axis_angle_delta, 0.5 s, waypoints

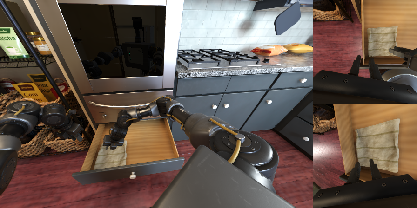R 597 -108 485, 38 32 -87, -38 -80 -46, 28. L 676 9 616, 13 -4 -99, -77 -64 -7, 25. Camera 113 -61 1118, 58 -56 -59, -70 -72 0

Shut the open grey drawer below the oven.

right position: -0.6 0.2 0.0; rotation: 0.11 0.33 -0.94 1.6; gripper: 0.0
left position: 0.0 0.0 -0.1; rotation: 0.10 -0.79 -0.60 0.8
